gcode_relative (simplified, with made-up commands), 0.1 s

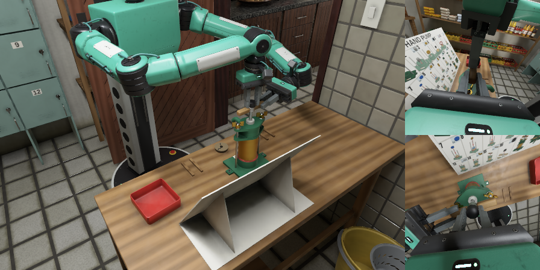R 674 1 281, -1 1 -100, -36 -93 0, 29. L 683 46 260, -20 -95 -26, -98 20 0, 17. Base. Camera 1154 -720 768, -57 57 -59, 72 69 -3

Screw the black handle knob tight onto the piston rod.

T1 G91 G1 X0.0 Y0.0 Z0.0 A0.0 B0.0 C0.0 S20.5
T2 G91 G1 X0.0 Y0.0 Z0.0 A0.0 B0.0 C0.0 S9.0
